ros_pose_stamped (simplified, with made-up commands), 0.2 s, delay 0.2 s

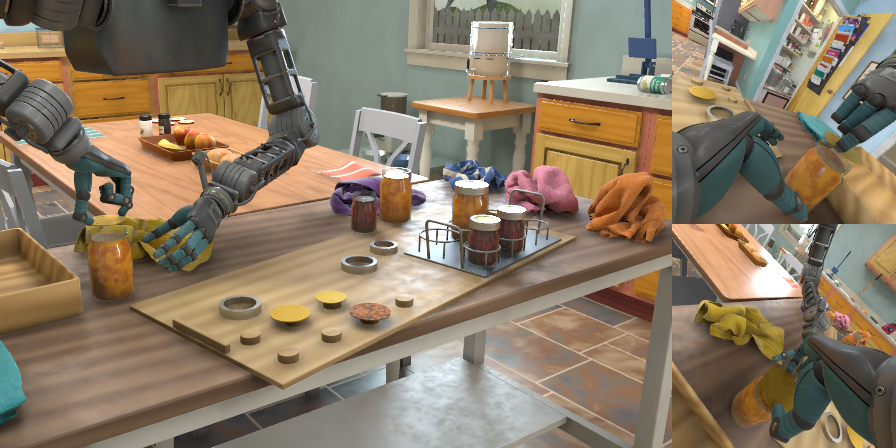R 285 -333 138, 5 0 -100, -9 100 0, 34, tips 15 13 112, 15 80 114, 7 44 64, -10 42 58. L 316 -261 79, -37 -81 -45, -91 42 -2, 96, tips 15 9 124, 21 -102 125, 4 -102 125, -13 -103 121. Base. Camera 1327 -977 496, -61 73 -30, 77 64 1
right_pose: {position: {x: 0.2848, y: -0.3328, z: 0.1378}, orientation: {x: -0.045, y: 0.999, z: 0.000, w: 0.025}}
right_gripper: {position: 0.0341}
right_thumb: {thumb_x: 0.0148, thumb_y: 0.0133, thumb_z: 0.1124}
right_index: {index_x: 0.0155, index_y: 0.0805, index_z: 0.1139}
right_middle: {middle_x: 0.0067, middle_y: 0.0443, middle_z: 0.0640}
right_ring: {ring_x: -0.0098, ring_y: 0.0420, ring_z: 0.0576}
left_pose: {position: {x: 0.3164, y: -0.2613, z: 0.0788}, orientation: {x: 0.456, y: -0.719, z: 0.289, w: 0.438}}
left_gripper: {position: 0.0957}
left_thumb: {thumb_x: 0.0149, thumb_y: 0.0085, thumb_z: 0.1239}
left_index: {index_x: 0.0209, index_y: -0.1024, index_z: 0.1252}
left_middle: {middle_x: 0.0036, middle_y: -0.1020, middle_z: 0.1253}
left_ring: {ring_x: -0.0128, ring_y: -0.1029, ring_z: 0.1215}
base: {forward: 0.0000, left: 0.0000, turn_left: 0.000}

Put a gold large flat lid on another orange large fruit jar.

right_pose: {position: {x: 0.2852, y: -0.3327, z: 0.1216}, orientation: {x: -0.046, y: 0.998, z: -0.003, w: 0.033}}
right_gripper: {position: 0.0187}
right_thumb: {thumb_x: 0.0158, thumb_y: 0.0170, thumb_z: 0.1125}
right_index: {index_x: 0.0159, index_y: 0.0772, index_z: 0.1134}
right_middle: {middle_x: 0.0067, middle_y: 0.0444, middle_z: 0.0639}
right_ring: {ring_x: -0.0098, ring_y: 0.0412, ring_z: 0.0583}
left_pose: {position: {x: 0.3162, y: -0.2616, z: 0.0788}, orientation: {x: 0.455, y: -0.719, z: 0.289, w: 0.438}}
left_gripper: {position: 0.0954}
left_thumb: {thumb_x: 0.0150, thumb_y: 0.0079, thumb_z: 0.1244}
left_index: {index_x: 0.0209, index_y: -0.1023, index_z: 0.1252}
left_middle: {middle_x: 0.0037, middle_y: -0.1017, middle_z: 0.1253}
left_ring: {ring_x: -0.0128, ring_y: -0.1030, ring_z: 0.1214}
base: {forward: 0.0000, left: -0.0001, turn_left: 0.000}
